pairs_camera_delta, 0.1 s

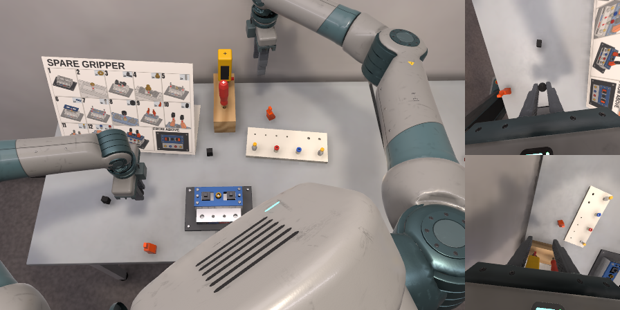R 81 -278 1099, -1 44 90, 14 89 -44, 54. L -259 102 1012, -1 44 90, -2 -90 44, 21. Base. Camera 1053, 1 -44 -90

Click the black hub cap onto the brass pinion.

R: position x=+28 y=+53 z=+32 rotation rx=+0.0 ry=-4.1 rz=-8.1 | L: position x=+68 y=-4 z=-8 rotation rx=+0.0 ry=+0.3 rz=-0.1 grip=-10 | base forward=+0 left=+0 turn_left=+0.0
